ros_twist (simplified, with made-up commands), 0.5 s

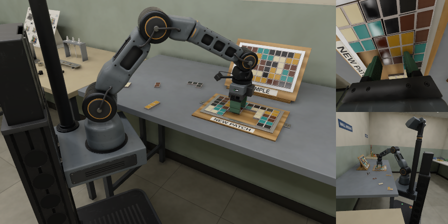R 549 -142 27, 0 0 -100, 86 51 0, 54. Base. Camera -66 -810 500, 37 79 -50, 90 -43 -1

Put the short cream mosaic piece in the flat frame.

twist: {linear: {x: -0.069, y: 0.100, z: 0.058}, angular: {x: 0.00, y: 0.00, z: 0.09}}
gripper: {position: 0.064}
cmd_vel: {linear: {x: 0.000, y: 0.000}, angular: {z: 0.000}}
